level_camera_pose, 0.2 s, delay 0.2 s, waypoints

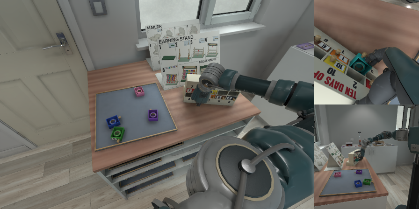R 223 485 531, 9 47 88, -5 88 -47, 95, tips 16 -11 123, 23 98 125, 6 99 125, -10 40 67, -22 39 59. Base. Head -50 48. Camera 1419, 0 74 67, 100 0 0
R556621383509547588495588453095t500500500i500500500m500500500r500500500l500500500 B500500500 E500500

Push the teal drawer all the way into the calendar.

R556622384509539591496592461074t498529502i501496501m501495501l500500499 E502500
